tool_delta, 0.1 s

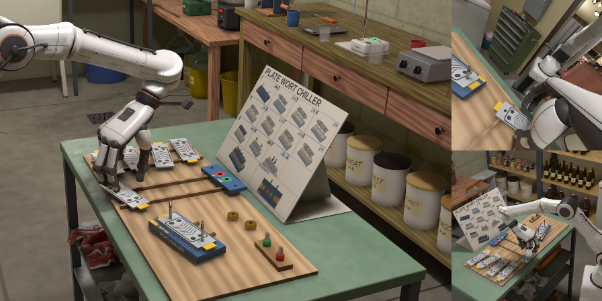R -230 739 1504, -2 100 -1, -74 -2 -67, 57, tips 21 27 176, 34 105 178, 9 106 178, -14 57 94, -30 55 85. Base. Camera 806, 1 40 92, 100 -3 0

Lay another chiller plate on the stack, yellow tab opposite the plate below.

R499502509501500501499t500501500i500500500r500500499l500500500 B500500500
